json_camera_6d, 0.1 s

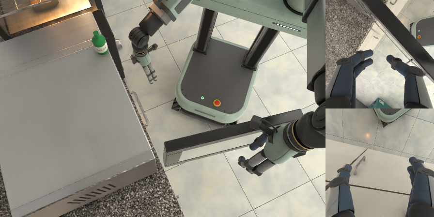R -92 -182 1224, -1 35 94, 65 72 -26, 126, tips 0 -75 146, 12 74 147, -12 74 147. L 214 110 644, -29 37 89, 53 -71 46, 30, tips 0 24 145, 12 -23 146, -12 -23 147. Camera 1845, 1 -35 -94
{"right": {"position": [-0.092, -0.182, 1.224], "rotation": [0.762, -0.605, 0.232, 0.648, 0.717, -0.256], "gripper": 0.126, "thumb": [0.000, -0.075, 0.146], "index": [0.012, 0.074, 0.147], "middle": [-0.012, 0.074, 0.147]}, "left": {"position": [0.214, 0.110, 0.644], "rotation": [-0.800, -0.600, -0.011, 0.527, -0.712, 0.465], "gripper": 0.030, "thumb": [0.000, 0.024, 0.145], "index": [0.012, -0.023, 0.146], "middle": [-0.012, -0.023, 0.147]}}

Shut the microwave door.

{"right": {"position": [-0.092, -0.182, 1.225], "rotation": [0.762, -0.605, 0.232, 0.648, 0.717, -0.256], "gripper": 0.126, "thumb": [0.000, -0.075, 0.146], "index": [0.012, 0.074, 0.147], "middle": [-0.012, 0.074, 0.147]}, "left": {"position": [0.240, 0.129, 0.680], "rotation": [-0.819, -0.569, 0.081, 0.554, -0.744, 0.373], "gripper": 0.030, "thumb": [0.000, 0.025, 0.145], "index": [0.012, -0.023, 0.146], "middle": [-0.012, -0.024, 0.146]}}
